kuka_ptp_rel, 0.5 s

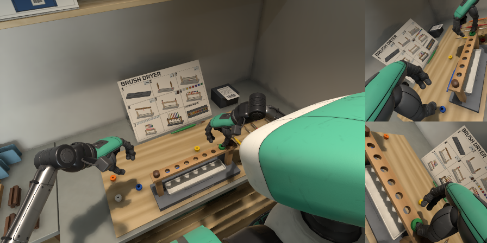R joints 45 37 -33 128 47 -93 26, 445 -89 172, 1 1 -100, 87 50 1, 33, tips 15 23 125, 24 70 125, 6 71 125, -10 40 66, -21 39 59. L joints 87 87 -70 117 116 -57 -17, 442 244 250, 0 -24 -97, -70 70 -17, 34, tips 14 -22 124, 24 -71 125, 7 -71 125, -10 -40 65, -22 -39 60. Torso joints 259. Base. Camera -1 247 763, 68 -30 -66, -44 -89 -5

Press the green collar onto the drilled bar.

R: PTP_REL {A1 -1.16, A2 0.03, A3 -0.86, A4 -0.94, A5 -1.32, A6 1.85, A7 -0.56}
R: GRIP(32.8)
L: PTP_REL {A1 -0.02, A2 -0.17, A3 -0.02, A4 -0.19, A5 -0.04, A6 -0.04, A7 -0.01}
L: GRIP(33.6)
